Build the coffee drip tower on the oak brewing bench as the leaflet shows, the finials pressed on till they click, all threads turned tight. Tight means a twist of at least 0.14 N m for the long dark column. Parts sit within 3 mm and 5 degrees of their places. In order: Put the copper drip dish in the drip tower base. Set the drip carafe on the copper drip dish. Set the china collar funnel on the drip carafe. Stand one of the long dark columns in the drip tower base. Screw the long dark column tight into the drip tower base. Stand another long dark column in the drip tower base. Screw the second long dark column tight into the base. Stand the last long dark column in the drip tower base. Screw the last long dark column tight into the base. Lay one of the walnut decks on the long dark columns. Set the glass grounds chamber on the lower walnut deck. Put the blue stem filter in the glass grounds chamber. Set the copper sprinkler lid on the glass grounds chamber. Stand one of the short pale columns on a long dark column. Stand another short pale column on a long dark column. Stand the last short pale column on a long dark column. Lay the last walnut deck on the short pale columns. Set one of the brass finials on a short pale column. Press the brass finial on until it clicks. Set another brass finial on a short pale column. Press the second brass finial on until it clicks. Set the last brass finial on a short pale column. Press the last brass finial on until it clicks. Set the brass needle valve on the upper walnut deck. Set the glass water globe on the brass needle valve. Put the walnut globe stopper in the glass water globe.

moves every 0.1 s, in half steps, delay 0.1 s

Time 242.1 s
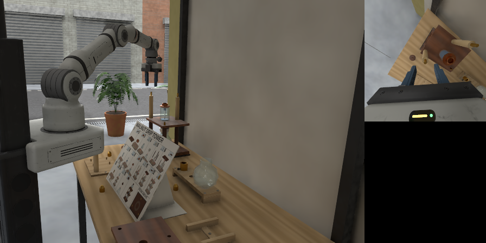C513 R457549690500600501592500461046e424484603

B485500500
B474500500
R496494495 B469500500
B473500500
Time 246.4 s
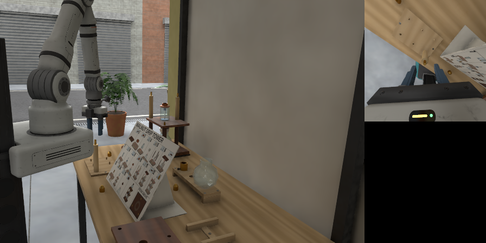C513 R403597587500600501592500461046e398448564

R499568502
R498576499
R500576500
R500562500
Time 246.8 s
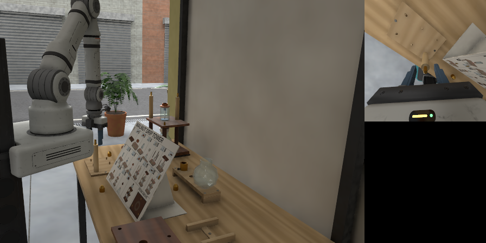C513 R402610587500600500592500461046e400459577

R501542498
R500520500
R500506500
hold
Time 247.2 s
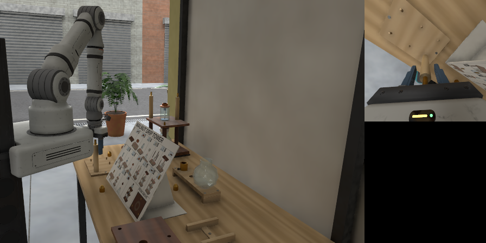C513 R403620587500600501592500461046e402468586

R500500500500500500469
R500500500
hold
hold
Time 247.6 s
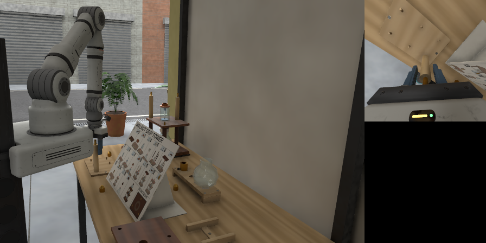C513 R403620587500600501592500461030e402468586

hold
hold
hold
hold
R500480500
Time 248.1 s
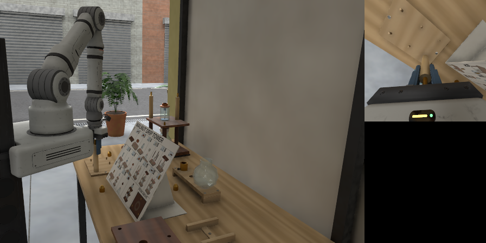C513 R403620587500600501592500461023e402468586

R503458502
R516432512
R534420528
R556420547
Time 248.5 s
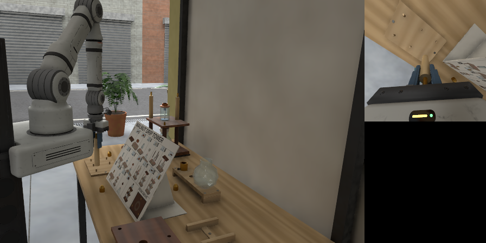C513 R405610589500600501592500461023e402461579

R571430560
R579438566
R579440566
R578438565
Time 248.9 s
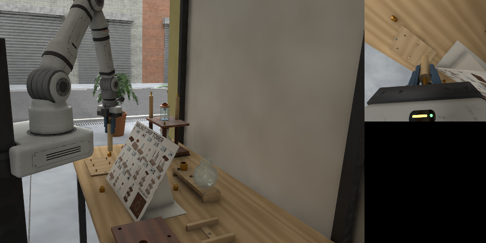C513 R419596601500600501592500461023e406452567

R578438565
R579438566
R579440566
R579438566
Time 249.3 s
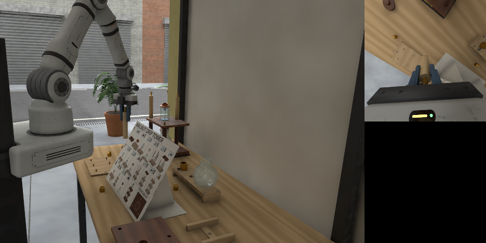C513 R435583614500600501592500461023e410450563

R576438566
R576438566
R579438566
R579438566
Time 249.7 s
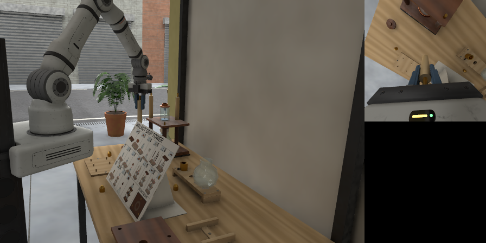C513 R451570627500600500592500461023e415452564

R579440566
R581450567
R583464568
R576498564
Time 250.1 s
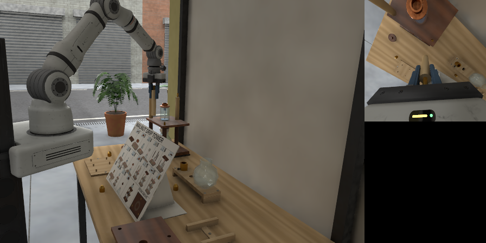C513 R470558642500600500592500461023e424461571

R565528555
R544540539
R527532524501500498500
R511516509
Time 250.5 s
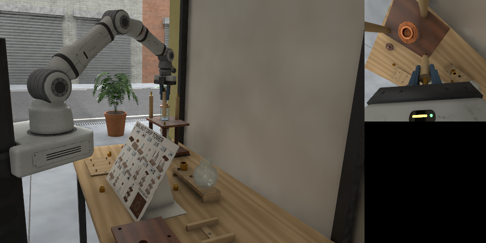C513 R480563651500600500592500461023e431472577

R503504502
hold
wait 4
R499502497
R498506496
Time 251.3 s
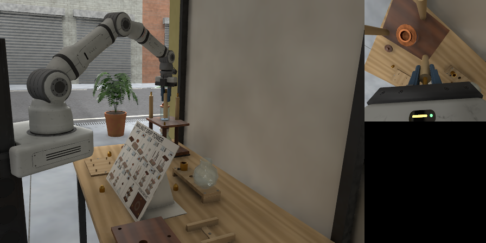C513 R481564651501600500592500461023e432474579

R499508494
R499508494
R499510494
R497510493
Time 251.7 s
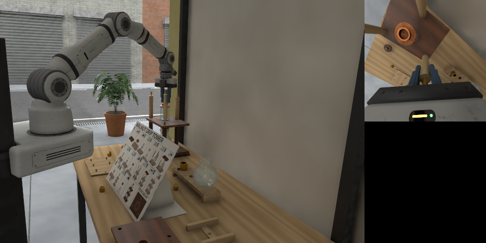C513 R480566650501600501592500461023e432474578

R497510493
R499508494
R499508494
R498510496
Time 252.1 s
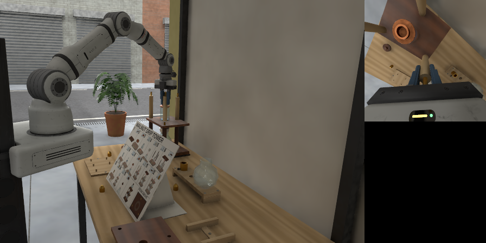C513 R480568649501600501592500461023e432474578

R498510496
R498512499
R500512500
R500512500
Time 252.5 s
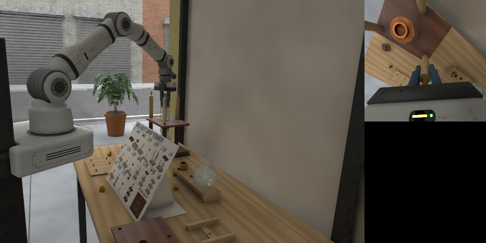C513 R480571649501600501592500461023e432474578

R500510500
R500510500
R500510500
R500512500
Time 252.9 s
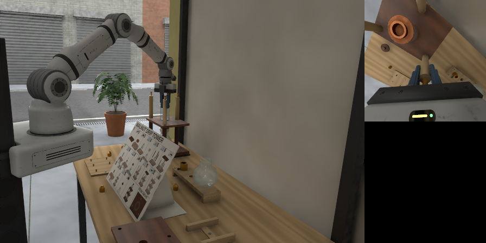C513 R480574649500600500592500461023e433475579

R498508499
R498504499
R500500500
hold
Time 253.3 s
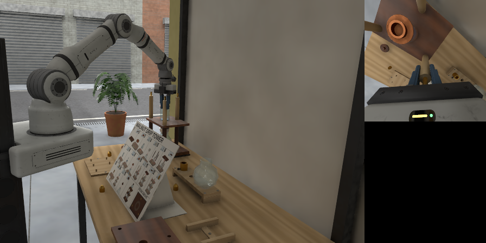C513 R480574649501600501592500461023e433475579

hold
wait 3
R498500499500500500517
hold
hold
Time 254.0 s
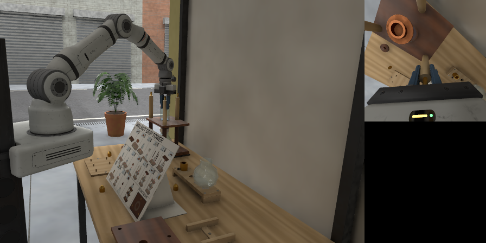C513 R480574649501600501592500461023e433475579

hold
hold
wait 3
R500480500
R500458500
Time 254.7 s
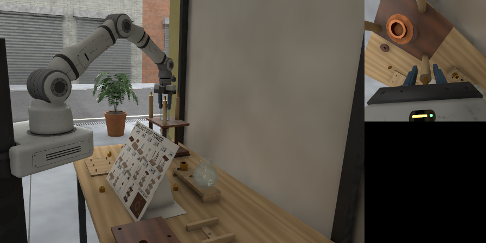C513 R480574649500600500592500461040e433475579

R500428500
R499408497
R500392488500502500500
R501394472500506500500
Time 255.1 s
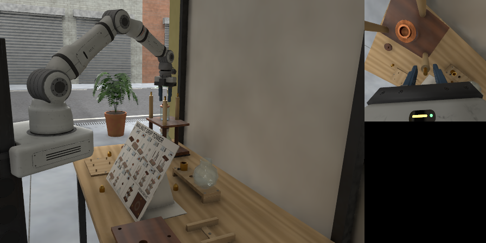C513 R480561649501600501592500461040e431471576

R500416443500512500500
R499446415499518502500
R498480393497524501500
R500506387498528499540
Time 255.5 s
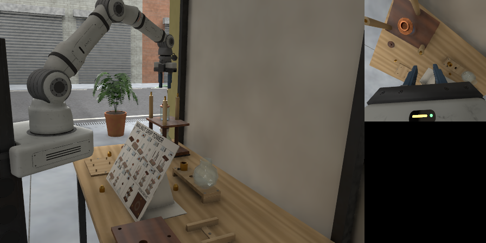C513 R480544636500600501588500452040e426456562

R498520386500530500540
R497522387500532500540
R498520386499532502540
R498522386497532501540
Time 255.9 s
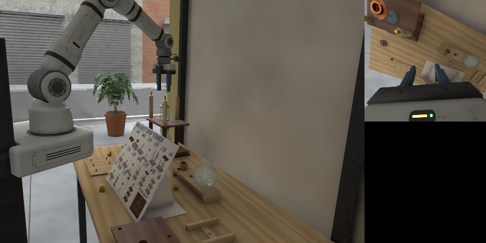C513 R479547615501600501577500437054e423449552

R500522387500534500537
R499522388500536500500
R499520388500538500500
R499520388498538499500
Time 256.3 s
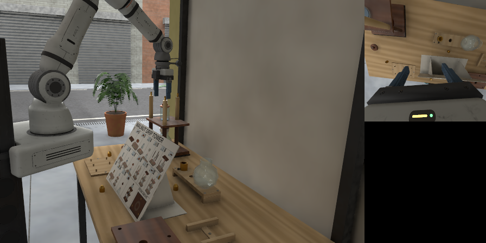C513 R479552592501600501560500420090e420443540

R498522386498538499500
R498522386499538502500
R500522387499538502500
R499522388498540499500
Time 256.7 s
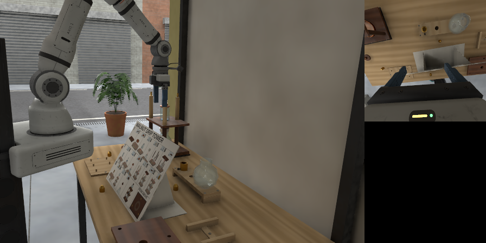C513 R479556569501600501536501407100e417439530

R499522388498540499500
R497520387498540499500
R500520387499540502500
R500522387499540502500
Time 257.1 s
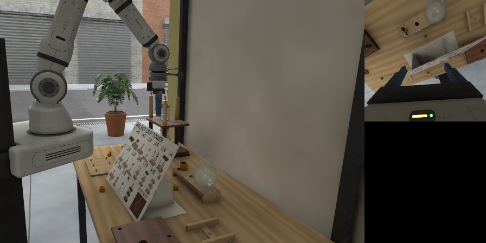C513 R478561543501600501505500400100e416437520

R500522387498540499500
R500522387498540499500
R500522387498540499500
R500522387497538501500
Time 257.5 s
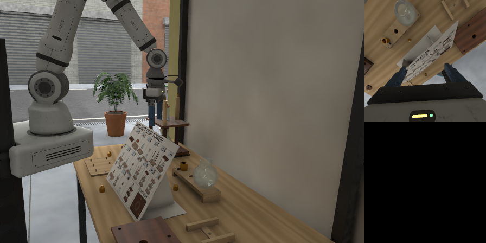C513 R478566519501600501476501403100e418437513

R501522388497538501500
R500522387498538499500
R500522387498538499500
R500524387498536499500
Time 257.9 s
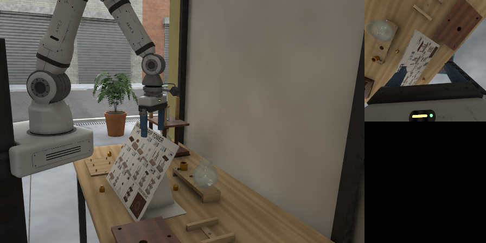C513 R478571496501600500450501413100e422439504

R502534391497534501500
R502546395499532502500
R501556400500530500500
R503558401498528499500
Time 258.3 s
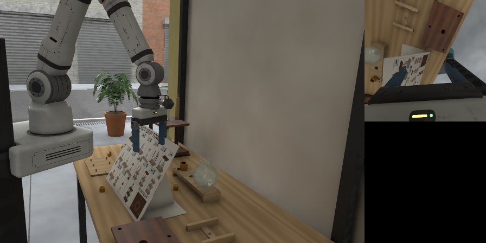C513 R477578474500600501431501428100e430444492

R501560400497526501500
R503560401497526501500
R503562401498526499500
R502560402498524499500
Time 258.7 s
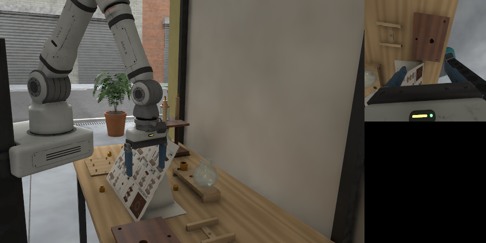C513 R477589456500600500420500441100e436451481

R500556408498520499500
R500550420498516499500
R502538440498512499500
R501524461499508502500
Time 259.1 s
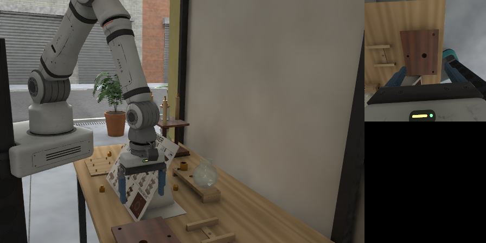C513 R477601438501600500412501453100e441461467

R503512480499504502500
R501504494
hold
hold
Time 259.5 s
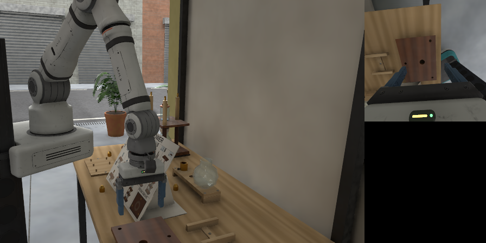C513 R477604433500600500410500457100e442464463

B504500500
B514500500
B526500500
B535500500
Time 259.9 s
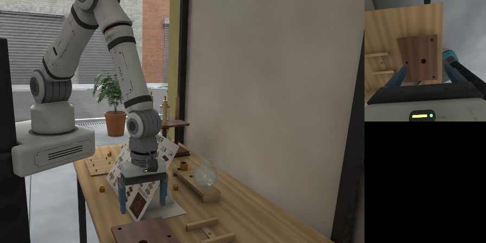C513 R479604435500600500410500457100e444464465

B539500500
B536500500
B526500500
hold
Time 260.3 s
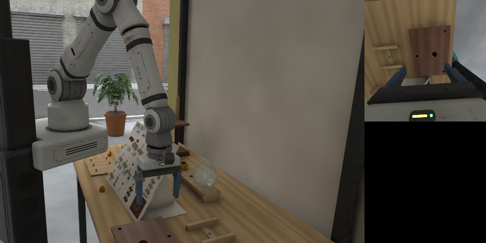C513 R488604448500600499410500457100e452464476

hold
hold
hold
hold
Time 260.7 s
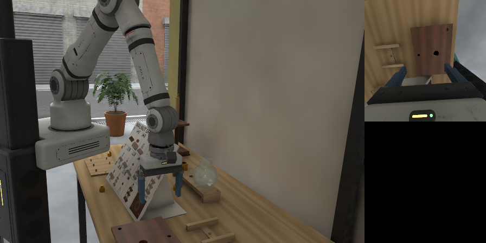C513 R489604449500600499410500457100e454464479

hold
hold
hold
R500502500
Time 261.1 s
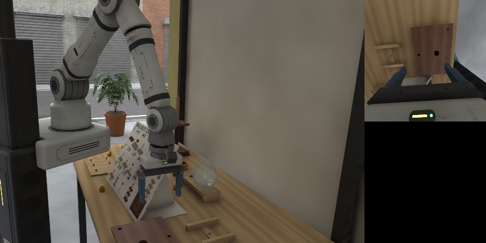C513 R489604449500600499410500457100e454464479

R500518500
R500538500
R502568501
R502588501
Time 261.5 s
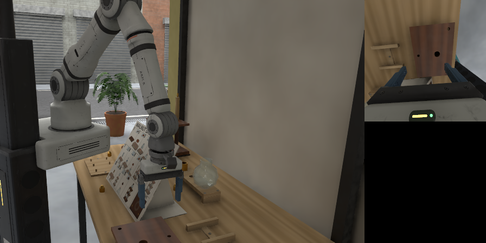C513 R489611449500600499410500457100e457470476

R499596502
R500588500
R500568500
R500546500
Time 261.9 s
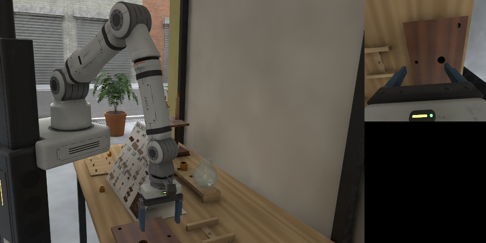C513 R489628449500600500410500457100e463481471

R500522500
hold
hold
hold
hold
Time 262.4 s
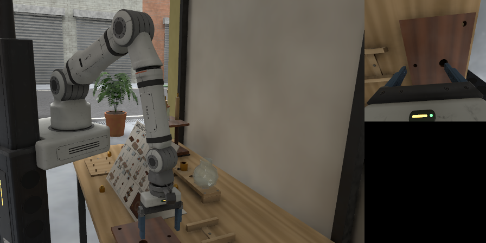C513 R489632449500600499410500457100e466486469

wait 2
R502502501
R503506499
R503510499
R503512499
R503512499
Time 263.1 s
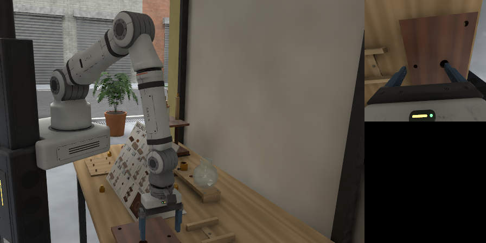C513 R490634449500600499410500457100e466487469

R501512498
R500512500
R500512500
R500512500
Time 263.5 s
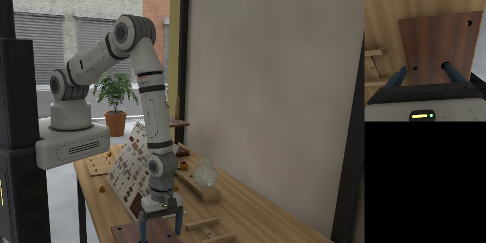C513 R490636448500600499410500457100e467490468

R500512500
R500512500
R500512500
R500508500
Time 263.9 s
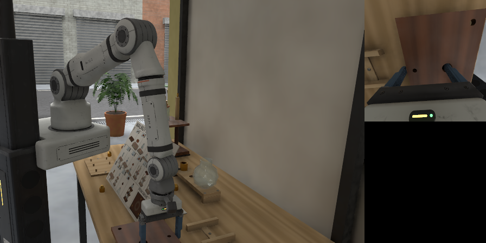C513 R490639448500600499410500457100e468492467

R500504500
hold
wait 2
R500498500500500500484
hold
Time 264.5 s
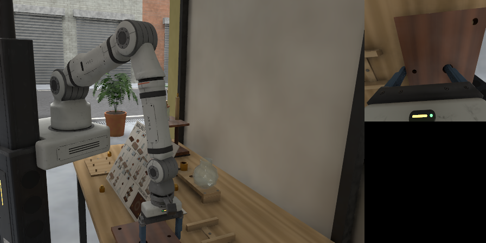C513 R490640448500600499410500457100e468492467

R500500500
hold
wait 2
R500482500
R500460500
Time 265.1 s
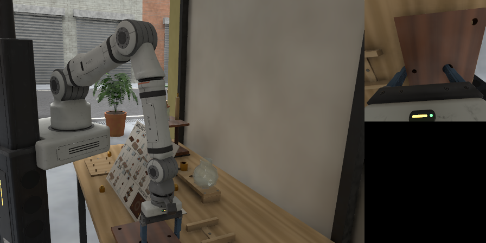C513 R490639448500600499410500457094e468492467

R500426500
R499402502
R501386498
R500384500
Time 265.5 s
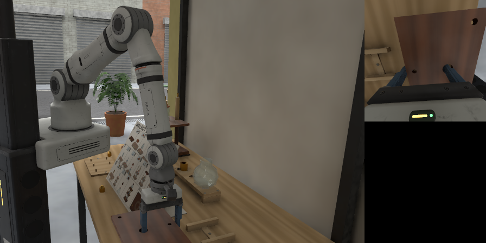C513 R490626448501600499410500457094e464481471

R500382500
R500382500
R500382500
R501384503
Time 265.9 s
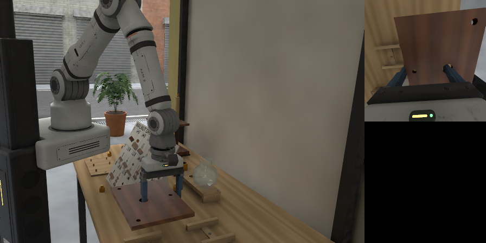C513 R490603449501600499410500457094e454464479

R504388517
R509398539500500500500
R516420569
R518444592
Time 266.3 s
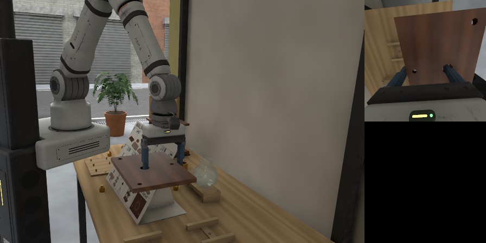C513 R491578454501600499410500457094e442448494

R522466605
R521478610
R519482613
R518482615
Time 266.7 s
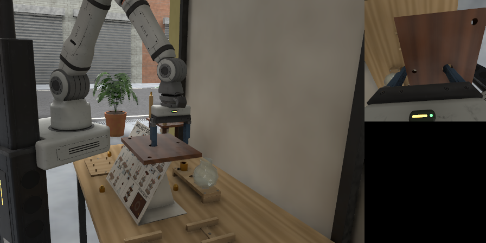C513 R495571475501600499410500457094e439443506

R515482616502498501500
R516482614
R515482613
R511482615500498500500
